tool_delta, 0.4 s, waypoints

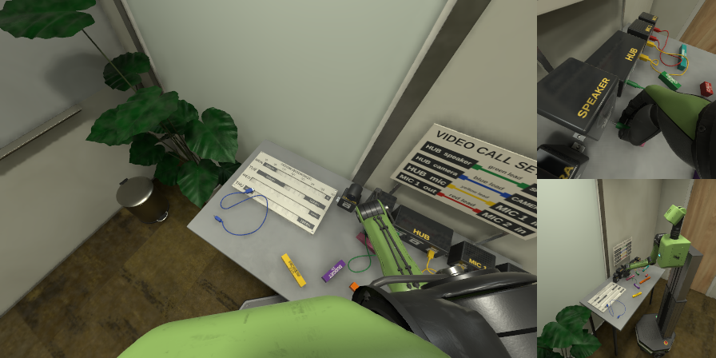R 375 813 310, -9 91 40, 81 30 -50, 7, tips 15 35 124, 23 57 125, 7 56 125, -10 42 56. Base. Head -9 57. Camera 845, 0 84 54, 100 0 0

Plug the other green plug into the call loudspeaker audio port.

R505501501501500500493t501515495i499495498m499492496r499501500 B500500499 E501500
